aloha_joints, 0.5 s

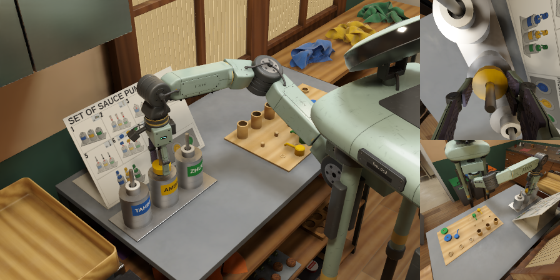R joints -5 115 -82 87 -65 99 11, 543 416 147, 0 0 -100, 100 -10 0, 53. Torso joints 609. Base. Camera -474 836 1042, 69 -40 -60, -51 -86 -3
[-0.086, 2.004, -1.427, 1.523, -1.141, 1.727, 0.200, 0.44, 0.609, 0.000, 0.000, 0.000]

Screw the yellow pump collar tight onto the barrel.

[-0.087, 2.004, -1.434, 1.518, -1.141, 1.715, 1.410, 0.41, 0.610, 0.000, 0.000, 0.000]
